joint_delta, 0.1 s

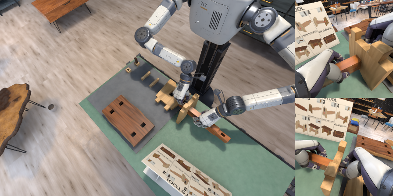R joints 66 7 -94 102 24 -75 113, 471 161 120, 0 41 -91, 100 -4 -1, 1, tips 16 33 124, 16 54 125, 6 45 63, -10 43 56, -22 41 51. L joints 38 75 -69 114 56 -25 52, 469 255 83, -4 -45 -89, -100 9 0, 24, tips 15 -26 124, 21 -65 126, 4 -65 125, -13 -63 121, -28 -61 109. Torso joints 803. Base. Camera 838 333 946, -26 -39 -88, -71 70 -10

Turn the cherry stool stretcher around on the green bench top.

R492497494490492506501499t502526490i505474487m500500500r500499500l500500500 L502500499500507498497485t504459481i499521492m501509496r500505498l501502500 B500500500
